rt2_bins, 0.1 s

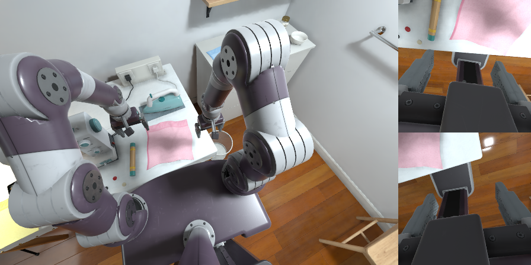R 303 -173 270, 0 0 -100, 0 -100 0, 94. L 390 138 315, 0 0 -100, 0 -100 0, 94. Base. Camera 0 -21 921, 43 -15 -89, -32 -95 0

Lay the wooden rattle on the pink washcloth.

0 128 136 121 128 128 130 19 126 138 116 128 128 126 16 128 128 128
